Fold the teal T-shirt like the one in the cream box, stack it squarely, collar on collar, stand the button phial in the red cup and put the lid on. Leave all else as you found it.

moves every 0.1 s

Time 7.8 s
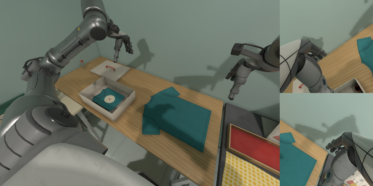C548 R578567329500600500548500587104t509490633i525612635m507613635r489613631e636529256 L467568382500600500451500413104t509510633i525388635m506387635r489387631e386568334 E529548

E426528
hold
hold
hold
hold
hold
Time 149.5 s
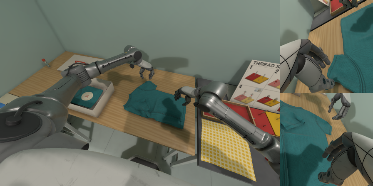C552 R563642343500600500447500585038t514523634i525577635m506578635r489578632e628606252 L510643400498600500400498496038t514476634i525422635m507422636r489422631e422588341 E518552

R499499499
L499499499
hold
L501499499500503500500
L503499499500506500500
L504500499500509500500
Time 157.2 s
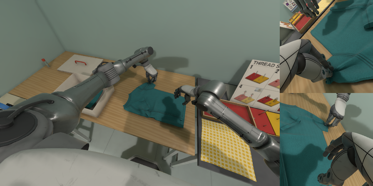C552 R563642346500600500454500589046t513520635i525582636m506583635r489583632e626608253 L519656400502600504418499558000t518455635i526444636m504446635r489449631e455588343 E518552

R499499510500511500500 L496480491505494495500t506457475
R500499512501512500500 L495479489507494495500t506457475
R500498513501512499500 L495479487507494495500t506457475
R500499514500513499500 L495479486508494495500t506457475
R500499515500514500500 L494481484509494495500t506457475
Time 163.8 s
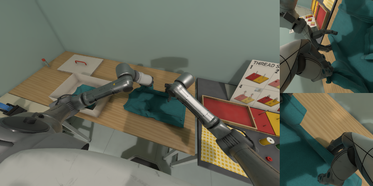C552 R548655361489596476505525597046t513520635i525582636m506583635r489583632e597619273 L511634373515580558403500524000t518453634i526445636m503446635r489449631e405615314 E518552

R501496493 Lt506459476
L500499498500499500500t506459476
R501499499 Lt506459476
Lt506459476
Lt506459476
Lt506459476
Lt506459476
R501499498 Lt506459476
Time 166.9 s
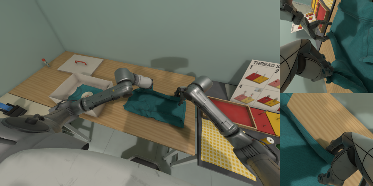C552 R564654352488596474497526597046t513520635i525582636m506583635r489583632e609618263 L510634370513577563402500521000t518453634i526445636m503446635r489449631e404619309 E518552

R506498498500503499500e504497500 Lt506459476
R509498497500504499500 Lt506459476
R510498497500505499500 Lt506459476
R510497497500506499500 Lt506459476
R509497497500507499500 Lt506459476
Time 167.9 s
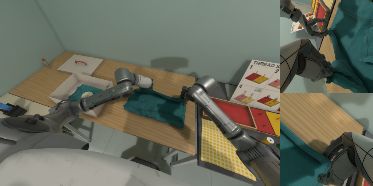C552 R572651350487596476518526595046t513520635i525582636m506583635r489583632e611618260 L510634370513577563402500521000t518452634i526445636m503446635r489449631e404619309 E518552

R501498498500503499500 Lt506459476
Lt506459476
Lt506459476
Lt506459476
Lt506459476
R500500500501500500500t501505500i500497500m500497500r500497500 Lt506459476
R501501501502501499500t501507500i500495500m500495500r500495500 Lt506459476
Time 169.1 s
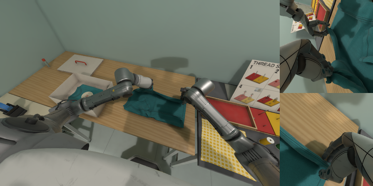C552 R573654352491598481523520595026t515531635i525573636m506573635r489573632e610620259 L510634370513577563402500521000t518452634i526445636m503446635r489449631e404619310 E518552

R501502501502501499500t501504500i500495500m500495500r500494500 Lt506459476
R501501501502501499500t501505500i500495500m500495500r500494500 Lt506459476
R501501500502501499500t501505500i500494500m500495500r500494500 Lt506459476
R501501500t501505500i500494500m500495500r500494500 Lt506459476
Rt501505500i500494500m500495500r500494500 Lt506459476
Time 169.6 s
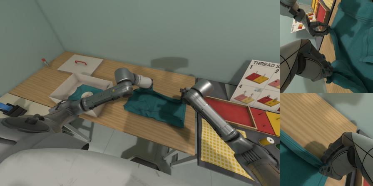C552 R574655353492598484525518595010t516538635i525564636m506565636r489564632e610620258 L510634370513577563402500521000t518452634i526445636m503446635r489449631e404619310 E518552

Rt501505500i500494500m500495500r500494500 Lt506459476
Rt501505500i500494500m500495500r500494500 Lt506459476
Rt501505500i500494500m500494500r500494500 Lt506459476
Rt501505500i500494500m500494500r500494500 Lt506459476
R500500499t501505500i500493499m500494500r500494499 Lt506459476
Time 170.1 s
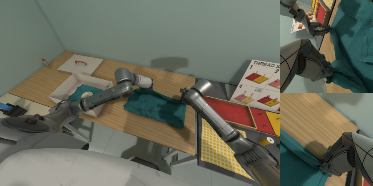C552 R574655353492598484525518595000t517543635i526557637m506557636r489554632e610620258 L510634370513577563402500521000t518452634i526445636m503446635r489449631e404619310 E518552

Rt501507499m500494499 Lt506459476
Ri499495498m500498498 Lt506459476
Rt502516495i497491497m500495497 Lt506459476
Rt503524491i496487495m499493496 Lt506459476
Rt503528489i496485494m499492497 Lt506459476
Rt503527489 Lt506459476
Rt503527489 Lt506459476
Rt503527489 Lt506459476
Rt503527489 Lt506459476
Rt503527489 Lt506459476
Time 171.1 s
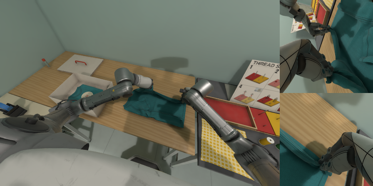C552 R574655353492598484525518595000t517544636i528554636m506554636r489551631e610620258 L510634370513577563402500521000t518452634i526445636m503446635r489449631e404619310 E518552

R499498498501500499500t503527489 L500500499t506459476
R499497497503500499500t503527489 L499500497501499499500t506459476
R499496496504500498500t503527489 L499501495t506459476
R499494494505501497500t503527489 L499501494502498500500t506459476
R498493493507501497500t503527489 L499502493502498500500t506459476
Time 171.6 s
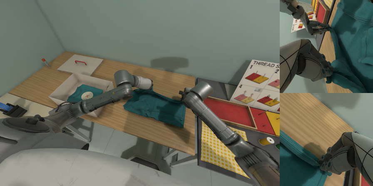C552 R574653352495599489526512596000t517544636i528554636m506554636r489551631e610621256 L509634368513576564402500519000t518452634i526445636m503446635r489449631e404621307 E518552

R497494492508501497500t503527489 L498503492503497500500t506459476
R497495492509501496500t503527489 L498504492503497499500t506459476
R497496491510501495500t503527489 L498506491503497499500t506459476
R497499490511501496500t503527489 L497508491504497500500t506459476
R496500490512501496500t503527489 L498508490504496500500t506459476
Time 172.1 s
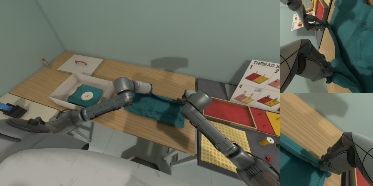C552 R573651348502600507528493596000t517544636i528554636m506554636r489551631e610626247 L508637365510572569401500514000t518452634i526445636m503446635r489449631e405626300 E518552

R496501489512501496500t503527489 L498509489503496500500t506459476
R496502489512501496500t503527489 L498510490503496500500t506459476
R497502489513501496500t503527489e496508476 L498511490503496500500t506459476
R497503490513501496500t503527489e496508475 L497512490503495500500t506459476
R497504490513501497500t503527489e494508476 L498512491503495500500t506459476
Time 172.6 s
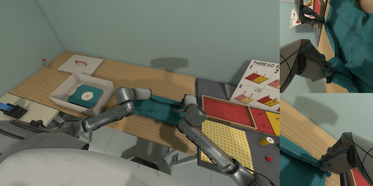C552 R571652344510594531528467590000t517544636i528553636m506554636r489551631e607631235 L506644360504568573400500505000t518452634i526445636m503446635r489449631e407633289 E518552

R497505491512501497500t503527489 L499512493503496500500t506459476
R498506491511500496500t503527489 L499511494502496500500t506459476
R498506492511500497500t503527489 L498511494502497500500t506459476
R498507493510500497500t503527489 L499510494502497500500t506459476
R498507494508500497500t503527489 L499508495502497500500t506459476
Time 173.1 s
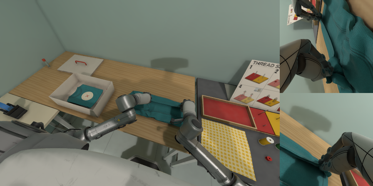C552 R570655341516586548526449582000t517544636i528553636m506554636r489551631e604635223 L506650357499565576400500499000t518452634i526445636m503446635r489449631e410638279 E518552

R498506495507500498500t503527489 L499506497t506459476
R498504496506500499500t503527489 L500506498501498500500t506459476
R499503497504500499500t503527489 L500504498t506459476
R500501498t503527489 Lt506459476
R500500499t503527489 Lt506459476
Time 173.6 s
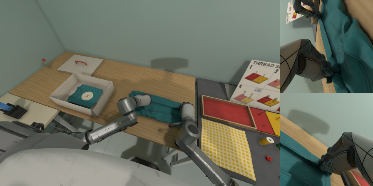C552 R569657340517582555525443578000t517544636i528553635m506554636r489551631e601636218 L506652357497564576400500496000t518452634i526445636m503446635r489449631e412639275 E518552

Rt503527489 Lt506459476
Rt503527489 L499500500t506459476
Rt503527489 Lt506459476
Rt503527489 Lt506459476
Rt503527489 L500499499t506459476
Rt503527489 Lt506459476
Rt503525490i494488495m500494497r500501501 Lt506459476
R500499498t501514494i496496498m501501498r500507501 L499499498t506459476
R499499497t499497498i499511502m501511500r500516501 L499499496t506459476
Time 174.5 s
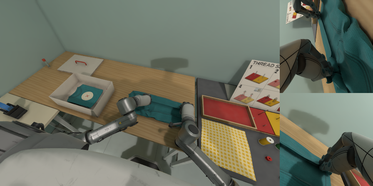C552 R570657340517582554525443578000t517544636i526554636m506555635r489553632e601636218 L505652357497564576400500496000t518452634i526445636m503446635r489449631e411639275 E518552

Rt498487499i499510499m500514500r500518500 L499499496t506459476
R499499498t498487499i500518500m500515501 L499499496t506459476
Ri499513498m500508500 L499499496t506459476
Rt499496500i500508500m500503500 L498500497t506459476
R499498499i500501500 L498500497t506459476
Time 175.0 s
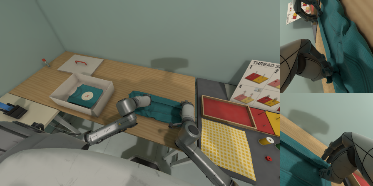C552 R569657339517582554525443578024t515530634i525571635m507571635r489571632e601636218 L505652355497564576400500496000t518452634i526445636m503446635r489449631e411639273 E518552

R499496498 L499499497t506459476
R499496496 L499499497t506459476
R498496493 L499499497t506459476
R497494492t500501500 Lt506459476
R497492492e503498498 L499499498t506459476
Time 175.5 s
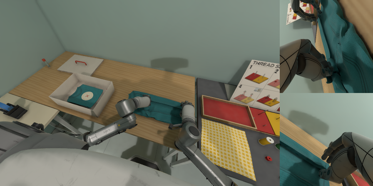C552 R569655337517582554525443578025t515530634i525571636m506571635r489571632e601636216 L505652354497564576400500496000t518452634i526445636m503446635r489449631e410639272 E518552

R497489494497500501500 Lt506459476
R496487496494500502500 L500499498t506459476
R495483500491500503500 Lt506459476
R494483503491500503500 Lt506459476
R496489502494500501500 Lt506459476
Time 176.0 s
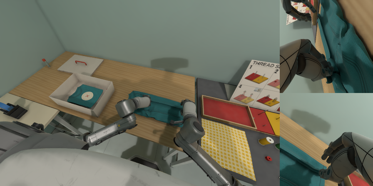C552 R566648336514588545527453584024t515531634i525571636m506571635r489571632e602635222 L505652354497564576400500496000t518452634i526445636m503446635r489449631e410639272 E518552

R499496500498500500500 Lt506459476
R500498499 Lt506459476
Lt506459476
R499499500499500500500t500503500i500497500m500498500r500497500 Lt506459476
R495498505498500501500t501505500i500494500m500495500r500494500 L499500499t506459476
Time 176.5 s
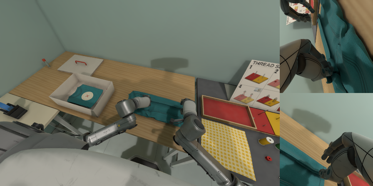C552 R566647336514589543527455585023t515531634i525570636m506570635r489570632e602635223 L505652353497564576400500496000t518452634i526445636m503446635r489449631e410639272 E518552

R491496510496499501500t501505500m500495500 Lt506459476
R487496513494499501500t501505500i500494500m500495500r500494500 L499499498t506459476
R484495516492499502500t501504500i500494500m500495500r500494500e492499534 L499499498t506459476
R480495519491499503500t501504500i500494500m500495500r500494500e490498540 L499499497t506459476
R478495522490498503500t501504500i500494500m500495500r500494500 L499499497499500500500t506459476
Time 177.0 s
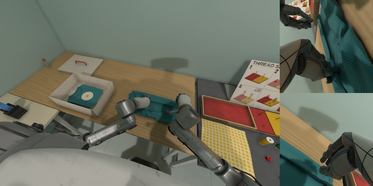C552 R559646343510594532527466590006t517539634i525561636m506562635r489561632e598635238 L504652353497564576400500496000t518452634i526445636m503446635r489449631e410639272 E518552

R475495524489498503500t501504500i500494500m500495500r500495499 L499499497t506459476
R473495524488498503500t501504500m500495500 L498499497t506459476
R471496524487498504500t501504500m500496500 L498500497t506459476
R470497524487498504500t500502500i499497499m500499500r500499500 L499500497499500500500t506459476
R468498523487497504500t501508498i499495498m500498499e481482545 L499499497t506459476
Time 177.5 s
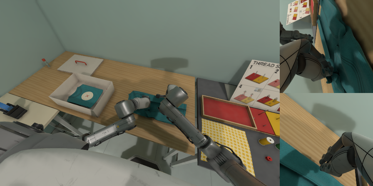C552 R544645355503599510525490596000t517544635i525555636m506556636r489556631e586632261 L504652351497566575400500496000t518452634i526445636m503446635r489449631e410639271 E518552

R468499521487497503500t502515494i498491496m500496498e492474547 L499499497t506459476
R469500520488497503500t501513495i498493497e497470546 L499499497t506459476
R470502518490497503500t500503499i499497499m500499500e497469541 L499499497499500500500t506459476
R472503516491497503500i499497499e497468537 L499499497t506459476
R475504515491498502500e494471532 L499499497t506459476
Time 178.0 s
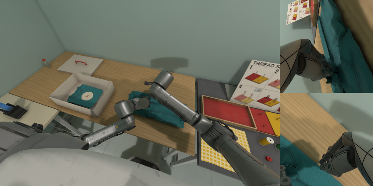C552 R527647365498599488520512597000t518545634i525556636m507555635r489555631e582617284 L503652350497567575400500496000t518452634i526445636m503446635r489449631e409639270 E518552

R479505513492498502500t500502499e488480525 L500499497t506459476
R481504510494498502500i500497499e484488516 L500499497t506459476
R485503508496499502500 Lt506459476
R489502505497499502500 L500499498t506459476
R495501502 Lt506459476
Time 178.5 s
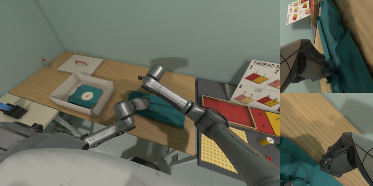C552 R518649370496597476517524596000t518544634i526555636m507554635r489555631e575610293 L503652349497567575400500496000t518452634i526445636m503446635r489449631e409639269 E518552

Lt506459476
Rt500504499i499497499 Lt506459476
Lt506459476
Lt506459476
Lt506459476
R499499499t500503499 L500499498t506459476
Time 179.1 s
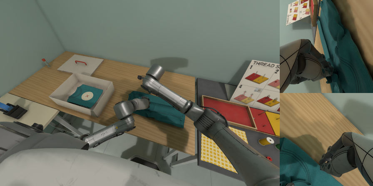C552 R517649371496597476516524596000t518545634i525555636m507554635r489555631e574610293 L503652349497567575400500496000t518452634i526445636m503446635r489449631e409639269 E518552

R496500499500501500500 L500499497t506459476
R493501499 L499500496501500500500t506459476
R491503499501502500500 L498500495t506459476
R490504498502502499500 L498500494501500500500t506459476
R489506497502502499500 L498500494502500500500t506459476
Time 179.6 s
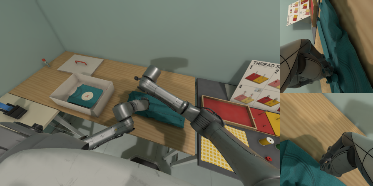C552 R513651370496597478519522596000t518545634i525555636m507554635r489555631e571610293 L502653348497566575400500496000t518452634i526445636m503446635r489449631e408639267 E518552

R490507498502502500500 L499500495t506459476
R491508497502502500500 L500500496501500500500t506459476
R492508496 L500500497t506459476
R494509496 Lt506459476
R496509496t500504498i499494498r500496500 Lt506459476
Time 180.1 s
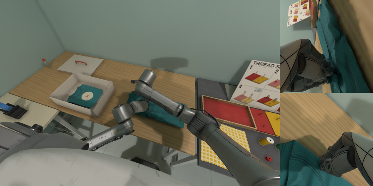C552 R508656369496598480521521596000t518545634i525555636m507554635r489555631e567613292 L501653346497565576400500496000t518452634i526445636m503446635r489449631e407639265 E518552

R497510496t501512496i498490497m500498499 Lt506459476
R498508497t502520492i496486494m499495497 Lt506459476
R499506497t502521492 Lt506459476
R499503498t502521492 Lt506459476
Rt502521492 Lt506459476
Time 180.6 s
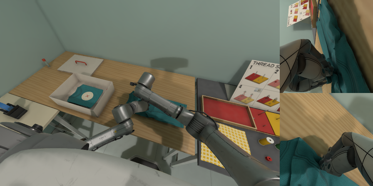C552 R507659369496598480521520596000t518546634i525554636m506552634r489551631e566614291 L501653347497565576400500496000t518452634i526445636m503446635r489449631e407639265 E518552

Rt502520491i497486494 Lt506459475
Rt502520491i497486494 Lt506459475
Rt502519491 Lt506459476
Rt502519492 Lt505461477i492525487
Rt502519492 L500499497501500500500t504468484i494520491m502510495
Rt502519492 L499499496502500500500t503476489i495516493m502508496
Rt502519492 L498500495t502482493i496512495m502507497
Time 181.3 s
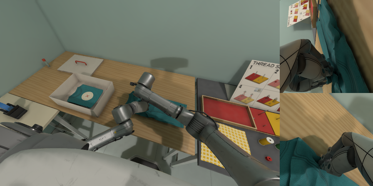C552 R507659369496598480521520596000t518547634i526553635m506552634r489551631e566614291 L501653346497564577400500496000t518452634i526445636m504445636r489449631e407639264 E518552

Rt502519492 L499500494502500500500t501485494i497511496m502506497
Rt502519492 L499499495t501488495i497509496
Rt502519492 L499500495502500500500t501490497i497509497m501506498
Rt502519492 L498500495t501491497i497507498m500506498
Rt502519492 L498500494502500501500t501491497m500505498
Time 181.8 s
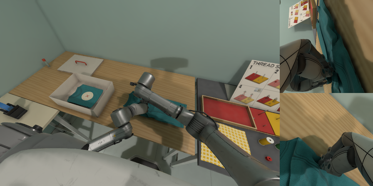C552 R507659369496598480521520596000t518547634i526553635m506552634r489551631e566614291 L500653344497562579400500496000t518454635i526446636m507444637r489449631e406639260 E518552

Rt502519492 L499500495t501491497
Rt502519492 L499500495502500500500t501491497
Rt502519492 L498500495t501492497
Rt502519492 L498500494501500500500t501492497
Rt502519492 L500499496501500500500t501492498i498507498
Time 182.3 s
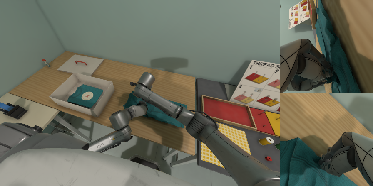C552 R507659369496598480521520596000t518547634i526553635m506552634r489551631e566614291 L499653342497560580400500496000t518454635i526445636m507444637r489449631e405639256 E518552

Rt502519492 Lt501492498
Rt502519492 Lt501492498
Rt502519492 Lt501492497
Rt502519492 Lt501492497
Rt502519492 Lt501492497
Rt502519492 L500500499
Rt502519492 Lt501492498
Rt502519492 Lt501492498
Rt502519492
